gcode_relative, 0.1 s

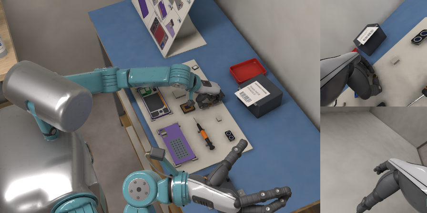R 439 -427 600, 98 15 15, 15 -99 -4, 96, tips 15 -12 123, 21 106 124, 4 106 125. L 631 172 12, 0 0 -100, -100 0 0, 8, tips 17 -31 106, 18 -63 108, 6 -43 74. Base. Camera 171 -765 1305, 17 61 -78, 92 -38 -9

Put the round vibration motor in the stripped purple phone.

T2 G91 G1 X0.0 Y0.0 Z0.0 A0.0 B0.0 C0.0 S1.4
T2 M100 (thumb) 0.0 -2.0 0.0
T2 M100 (index) 0.0 2.0 0.0
